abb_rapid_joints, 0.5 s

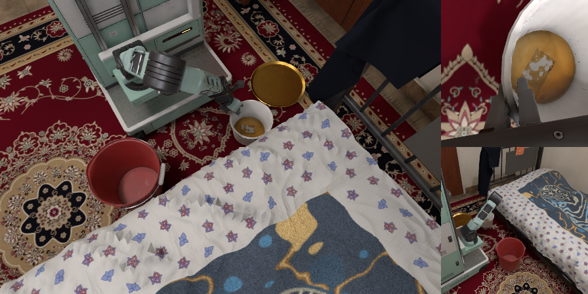R joints 1 47 49 137 59 -25 43, 506 176 213, 15 35 -92, 93 27 26, 10. Torso joints 28. Camera 1024 -234 1364, -33 21 -92, 53 85 0
MoveAbsJ [0.8,46.8,48.9,137.4,58.8,-24.5,42.8], vmax, fine, tool0;
g_MoveTo 10.1;
Set_torso [27.9];

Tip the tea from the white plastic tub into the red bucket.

MoveAbsJ [0.1,28.2,27.8,139.8,55.8,7.5,17.8], vmax, fine, tool0;
g_MoveTo 0.0;
